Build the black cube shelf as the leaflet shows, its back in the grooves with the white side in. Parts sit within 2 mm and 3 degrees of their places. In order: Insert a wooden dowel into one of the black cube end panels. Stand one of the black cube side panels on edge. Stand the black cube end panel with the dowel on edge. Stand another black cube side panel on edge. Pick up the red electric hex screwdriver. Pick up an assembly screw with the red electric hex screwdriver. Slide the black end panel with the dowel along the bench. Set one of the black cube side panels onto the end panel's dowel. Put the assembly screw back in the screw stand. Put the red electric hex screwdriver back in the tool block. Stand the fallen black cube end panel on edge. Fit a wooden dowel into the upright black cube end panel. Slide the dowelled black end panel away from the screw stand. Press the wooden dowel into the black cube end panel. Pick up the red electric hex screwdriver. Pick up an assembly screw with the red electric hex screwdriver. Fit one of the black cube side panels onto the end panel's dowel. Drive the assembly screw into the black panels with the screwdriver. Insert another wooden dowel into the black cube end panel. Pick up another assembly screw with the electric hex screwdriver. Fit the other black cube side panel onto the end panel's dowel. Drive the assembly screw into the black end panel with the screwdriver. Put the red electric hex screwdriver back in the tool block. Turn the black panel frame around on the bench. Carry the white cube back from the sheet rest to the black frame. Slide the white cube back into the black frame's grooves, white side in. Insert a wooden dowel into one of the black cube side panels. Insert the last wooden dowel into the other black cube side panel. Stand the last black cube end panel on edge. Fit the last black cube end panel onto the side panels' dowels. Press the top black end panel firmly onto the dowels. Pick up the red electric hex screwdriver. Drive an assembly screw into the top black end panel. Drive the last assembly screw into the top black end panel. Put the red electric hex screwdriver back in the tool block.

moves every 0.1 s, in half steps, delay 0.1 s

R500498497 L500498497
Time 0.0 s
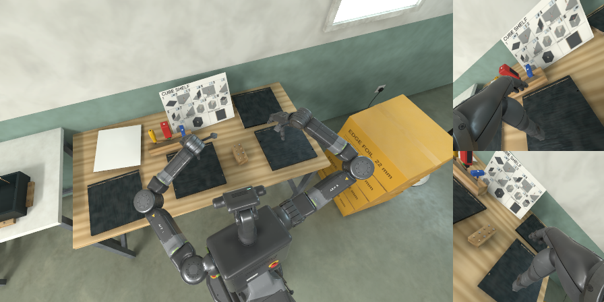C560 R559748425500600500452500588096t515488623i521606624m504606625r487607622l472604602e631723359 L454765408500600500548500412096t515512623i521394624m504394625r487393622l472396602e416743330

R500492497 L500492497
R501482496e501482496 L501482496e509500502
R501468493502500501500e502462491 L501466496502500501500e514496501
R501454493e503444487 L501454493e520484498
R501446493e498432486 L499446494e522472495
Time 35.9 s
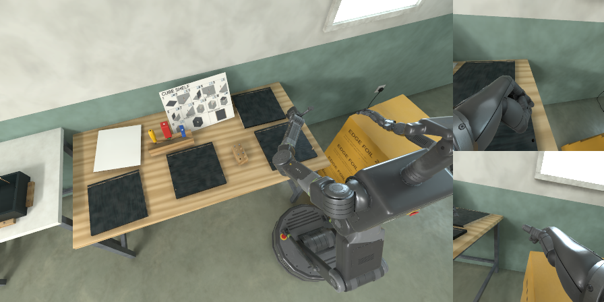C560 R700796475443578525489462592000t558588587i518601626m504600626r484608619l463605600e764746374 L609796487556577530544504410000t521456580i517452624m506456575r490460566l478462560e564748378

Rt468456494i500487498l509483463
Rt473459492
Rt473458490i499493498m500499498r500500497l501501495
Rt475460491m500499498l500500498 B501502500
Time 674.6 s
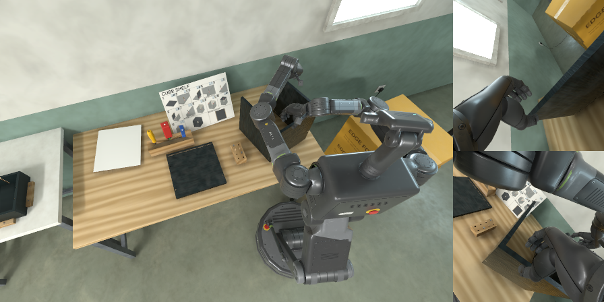C560 R573738428500600500436500577044t515518624i521576625m504576625r488576622l472578609e663713426 L585738506481593532415501447043t515482625i521424626m504424625r488424621l473422609e537707413

R503552500t500506500i500497500m500498500l500499500 L503554497502500501500t500494499i500503500m500502500r500501500l500501500
R504558498t501516497i500491499m500495499 L503556497t501488497i500506499m500504499
R503556497t500503500i500498500m500499500 L501554496t500502500i499500500m500501500
R503544497t500493501i500502501 L501542498i500498500
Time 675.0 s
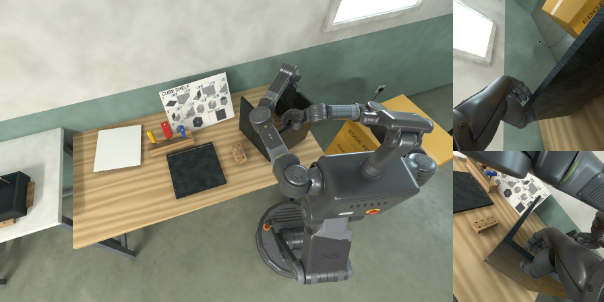C560 R574748428500600500436500577029t515527623i521571625m504572625r487574622l472576609e665720425 L585749506480593532415500447030t515473623i521429625m504427625r488426621l473424609e536712412

R501534498m500502501 L501532498t499509502
R501516498i500502500 L503518497
R501506498
hold
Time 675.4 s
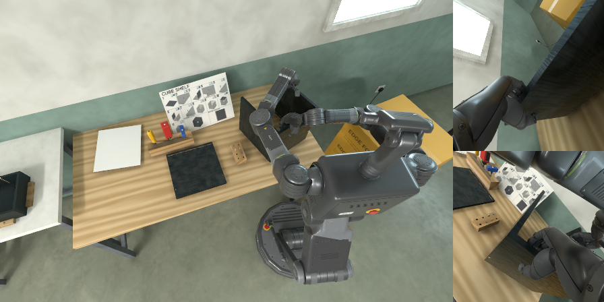C560 R574755428500600500436500577037t515521624i521573625m504573626r487574622l472576609e666724424 L585756506480593532415500447037t515479624i521427625m504427625r488426621l473425609e537716411

hold
Rt500506500i500496500m500494500r500494500l500494500 Lt500494500i500504500m500505500r500505500l500504500
hold
Rt500505500i500496500m500494500r500494500l500495500 Lt500494500i500504500m500505500r500505500l500504500
Rt500504500i500496500m500494500r500494500l500495500 Lt500495500i500504500m500505500r500505500l500505500
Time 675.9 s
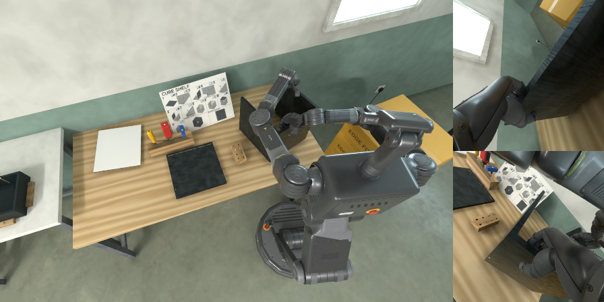C560 R574755428500600500436500577028t515525624i521569625m504568626r487569622l472570609e666724424 L585756506480593532415500447029t515475625i521431625m504432625r488431621l473428609e536716411

Rt500504500i500496500m500494500r500494500l500495500 Lt500495500m500505500r500505500l500505500
Rt500504500i500496500m500494500r500494500l500495500 Lt500495500i500504500m500505500r500505500l500505500
Rt500504500i500495500m500494500r500494499l500495500 Lt500496500i500504500m500505500r500505500l500505500
Rt499504500i500496500m500494500r500494499l500495500 Lt500495500i500504500m500505500r500505500l500506500
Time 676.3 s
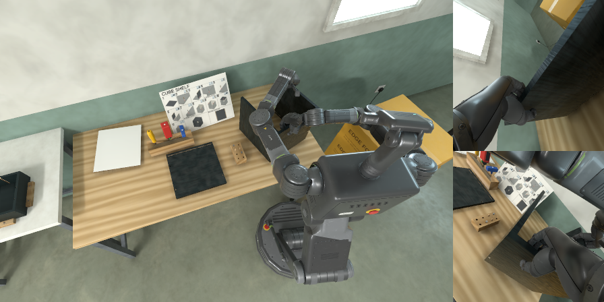C560 R574755428500600500436500577018t516530625i521564625m504561626r487561622l472564609e666724424 L585756506480593532415500447017t515469625i521435625m504438625r488437621l473434609e536716411

Rt499505500i500495500m500499499r501494500l501495500 Lt500495500i500504500m500505500r500505500l500506500
Rt500505500i500495500r501498500l501495500 Lt500500499i500504501m500500499r500505500l500506500
Rt500500499i500497500r500501500l500495500 Lt500500499i500504500m500499499r500505500l500506500
Rt502518493i500492496m500492497r500496498 Lr500499500l500506500
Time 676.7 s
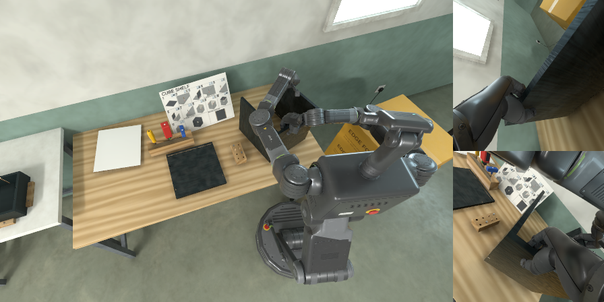C560 R573755428500600500436500577012t515533625i521560626m504560626r488557622l473559609e666724424 L585756505480593532415500447013t515467625i521439626m504440626r488442622l472441610e536716411

Rt504535483i499482492m501487495r500494498 Lt502479494i499508497m500506499r500503499l500501500
Rt506546472i498475488m501484493r501493497l501497499 Lt504461483i499516493m500511496r500505498
Rt506545473i498476489r501493497 Lt507452471i499523488m501513494r501507497
Lr501507497l501502499
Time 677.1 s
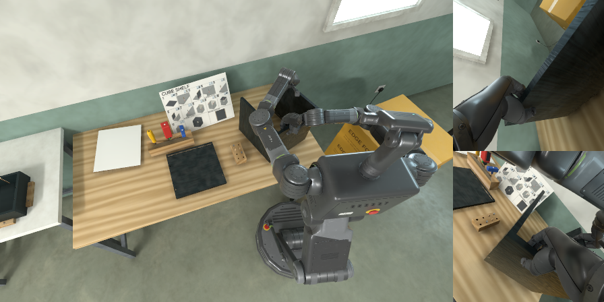C560 R573755428500600500436500577009t516535624i522559625m504558625r487557622l472556609e666724424 L585756505480593532415500447010t516466624i521441625m504442625r487443622l472443610e536716411

L503498500500500500500i499524489m501513494l501504499
Lt506454472i500524489
Ll501504499
L506498499l501503499
hold
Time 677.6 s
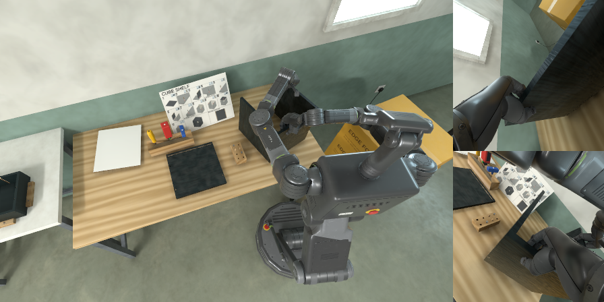C560 R573755428500600500435500576008t517535624i523559625m504558625r487557621l473556609e666724424 L585756505480593532415500448009t516465624i521442625m505442625r487443622l473444610e537716411

R507498498500500500500 L504498501
R518498499500494500500 L499496502500492500500
R532496502500486500500 L491496505501484498500e496490502
R552496506500476500500 L480496509501472498500
R564494510500470500500t503543474i496475487l501498499e581492498 L469494513501464498500
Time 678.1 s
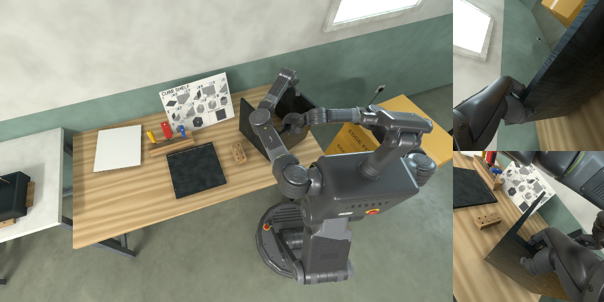C560 R576755428500600500431500572008t517535624i523559625m505558625r487557621l473555609e669724424 L584756506479593531418500443009t516465624i521441625m505442625r487443622l473444610e537715412

R570494512500466500500e589490495 L463494511502460501500
R569494517500464500500 L461494507502460501500m499514493
R566494520501464498500 L461494504502462501500
R564494523501464498500 L460494501501462498500
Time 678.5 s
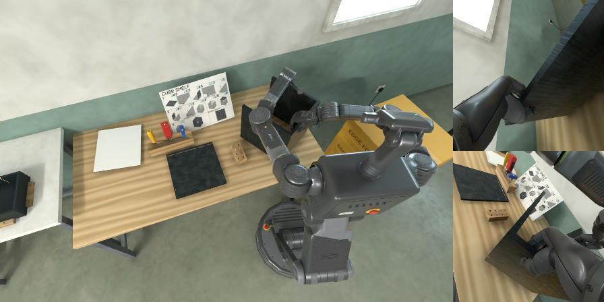C560 R588755431500600499416500554008t517535624i522559625m505558625r487557621l473555609e684723423 L577756508471593525434499425009t516465624i521441625m504442625r487443622l473444610e535714412

R561494526501464498500 L460494499501460498500
R560494531500464500500 L460494496501460498500
R559494532502464501500 L459494493502460501500
R556494535502464501500 L460494489502462501500
